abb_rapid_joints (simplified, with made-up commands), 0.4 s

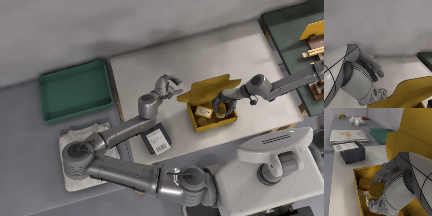R joints 69 57 -111 116 -7 0 107, 442 -34 122, -35 37 -86, 59 80 10, 34, tips 14 24 134, 25 74 136, 7 75 135, -11 46 61. L joints 68 82 -94 133 10 -24 135, 549 147 294, 0 -70 -71, -100 0 1, 23, tips 15 -31 134, 26 -70 135, 6 -70 135, -11 -43 72. Torso joints 822. Base. Camera -37 299 1561, 37 -4 -93, -26 -96 -6
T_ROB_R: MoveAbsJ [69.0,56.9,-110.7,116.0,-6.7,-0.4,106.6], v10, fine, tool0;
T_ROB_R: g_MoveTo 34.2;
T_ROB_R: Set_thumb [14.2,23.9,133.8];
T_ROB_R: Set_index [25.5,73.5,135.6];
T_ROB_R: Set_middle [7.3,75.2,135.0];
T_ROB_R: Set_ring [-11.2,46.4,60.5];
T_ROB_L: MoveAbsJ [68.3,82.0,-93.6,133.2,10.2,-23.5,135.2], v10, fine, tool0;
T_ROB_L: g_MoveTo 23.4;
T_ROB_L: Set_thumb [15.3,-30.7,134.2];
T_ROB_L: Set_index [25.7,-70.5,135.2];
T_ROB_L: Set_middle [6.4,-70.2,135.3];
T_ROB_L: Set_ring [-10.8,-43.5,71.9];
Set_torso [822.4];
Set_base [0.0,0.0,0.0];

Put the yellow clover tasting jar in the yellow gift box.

T_ROB_R: MoveAbsJ [60.7,52.9,-107.4,109.1,-8.1,0.5,102.7], v150, fine, tool0;
T_ROB_R: g_MoveTo 19.6;
T_ROB_R: Set_thumb [14.2,36.0,132.0];
T_ROB_R: Set_index [24.6,67.6,134.4];
T_ROB_R: Set_middle [7.2,70.1,133.2];
T_ROB_R: Set_ring [-11.1,46.4,60.5];
T_ROB_L: MoveAbsJ [73.0,75.6,-94.6,135.1,11.0,-31.6,138.4], v150, fine, tool0;
T_ROB_L: Set_thumb [15.1,-30.6,134.2];
T_ROB_L: Set_middle [6.3,-70.3,135.3];
T_ROB_L: Set_ring [-10.8,-43.5,72.1];
Set_base [-0.1,0.0,0.0];
